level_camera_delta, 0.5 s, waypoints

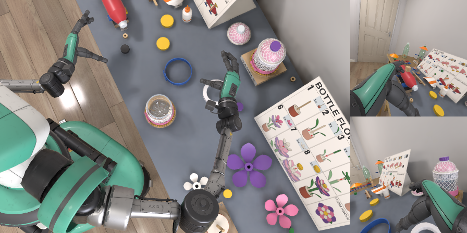R 130 1278 411, -48 56 68, 62 -34 71, 96, tips 15 -12 123, 21 105 124, 4 106 125, -12 107 121, -28 105 102. L -250 1210 489, 77 49 41, 33 24 -91, 96, tips 14 28 116, 25 -134 107, 4 -113 124, -13 -113 120, -28 -114 95. Base. Camera 1370, 0 98 19, 100 0 0

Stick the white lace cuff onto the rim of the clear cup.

R526514424472473510500t500500500i500500500m500500500r500500500l500500500 L500500500t500501499i500500500m500500500r500500500l500500500 B500500500
